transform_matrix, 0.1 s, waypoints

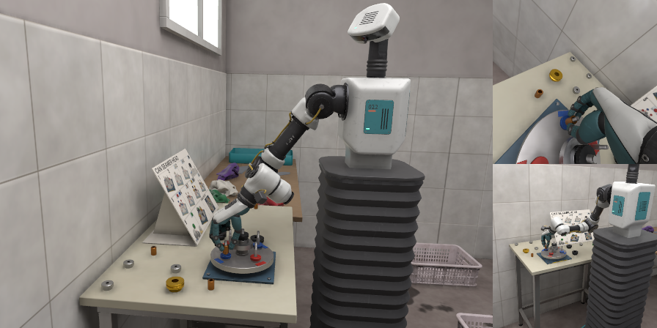R 303 -459 932, 0 0 -100, 18 -98 0, 11, tips 14 33 124, 24 59 125, 6 59 125, -10 42 57, -22 42 52. Base. Camera 1304 -315 1379, -98 -9 -20, -9 100 2
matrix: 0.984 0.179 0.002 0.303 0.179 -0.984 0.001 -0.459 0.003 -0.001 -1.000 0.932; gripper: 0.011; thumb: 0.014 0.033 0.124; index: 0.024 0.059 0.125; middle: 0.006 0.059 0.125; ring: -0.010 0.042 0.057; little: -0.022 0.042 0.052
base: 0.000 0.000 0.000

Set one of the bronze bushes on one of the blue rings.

matrix: 0.986 0.169 -0.003 0.303 0.169 -0.986 0.003 -0.458 -0.003 -0.003 -1.000 0.929; gripper: 0.000; thumb: 0.014 0.036 0.124; index: 0.024 0.058 0.125; middle: 0.006 0.057 0.124; ring: -0.010 0.043 0.057
base: 0.000 0.000 0.001
